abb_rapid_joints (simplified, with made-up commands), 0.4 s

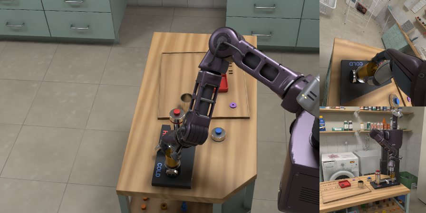R joints 103 30 -140 118 44 -69 134, 474 -152 107, -1 0 -100, 88 -47 -1, 35, tips 14 14 104, 20 61 105, 5 61 105, -8 34 50, -18 34 45. Torso joints 763. Base. Camera 118 745 1319, 27 -64 -72, -94 -34 -6
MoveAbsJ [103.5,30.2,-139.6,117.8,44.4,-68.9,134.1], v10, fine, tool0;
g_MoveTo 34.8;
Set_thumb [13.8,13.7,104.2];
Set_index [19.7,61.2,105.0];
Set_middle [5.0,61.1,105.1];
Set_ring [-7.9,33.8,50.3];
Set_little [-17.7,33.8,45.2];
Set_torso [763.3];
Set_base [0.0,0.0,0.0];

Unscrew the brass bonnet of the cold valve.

MoveAbsJ [98.8,50.1,-132.5,116.1,34.2,-35.6,74.7], v200, fine, tool0;
g_MoveTo 19.9;
Set_thumb [13.5,33.6,100.2];
Set_index [18.9,52.9,103.3];
Set_middle [5.0,51.9,102.5];
Set_ring [-7.9,34.8,48.0];
Set_little [-17.5,33.8,44.0];
Set_base [0.0,-0.1,0.0];
